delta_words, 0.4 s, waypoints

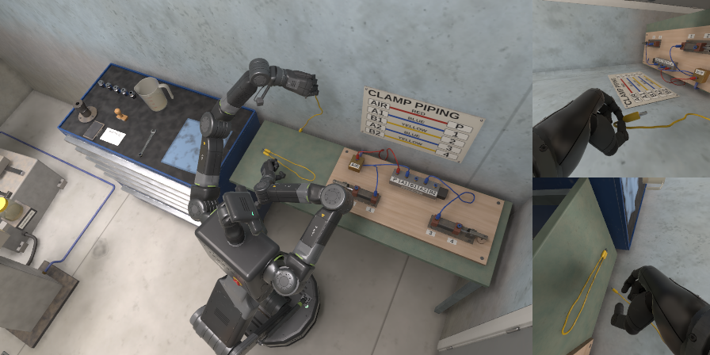R -183 1474 818, 62 62 49, -62 0 78, 11, tips 18 28 106, 17 66 108, 7 44 74, -10 40 66, -21 39 60. L -11 1088 933, 51 64 57, -74 0 67, 0, tips 18 -39 106, 19 -52 109, 6 -45 62, -10 -43 56, -22 -42 50. Base. Camera 1594, -15 87 46, 99 16 0

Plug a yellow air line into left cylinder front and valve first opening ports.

R right 0 open 1t500500500i500501500m500500500r500500499l501500499 L right 0 tipaway 0t501489494i502512492m500501501r500500500l501501501 B500500500
